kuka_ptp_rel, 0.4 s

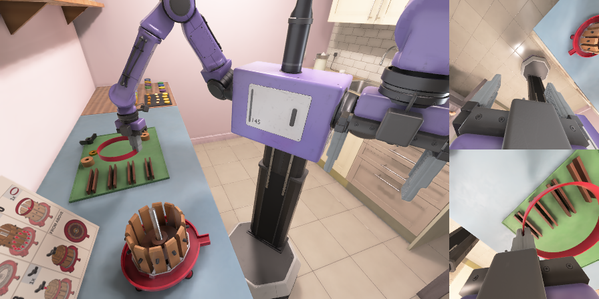R joints 156 11 -33 121 18 -39 -57, 366 -448 1021, -1 0 -100, 44 -90 -1, 4. L joints 152 61 60 114 -8 -130 96, 389 259 1267, 0 0 -100, 0 -100 0, 94. Torso joints 829. Base. Camera 710 216 1468, -68 -48 -56, -59 81 2

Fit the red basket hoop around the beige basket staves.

R: PTP_REL {A1 2.00, A2 -10.11, A3 12.11, A4 0.31, A5 6.45, A6 -5.59, A7 14.08}
R: GRIP(0.0)
L: PTP_REL {A1 0.03, A2 -0.08, A3 0.02, A4 0.01, A5 0.04, A6 0.03, A7 0.05}
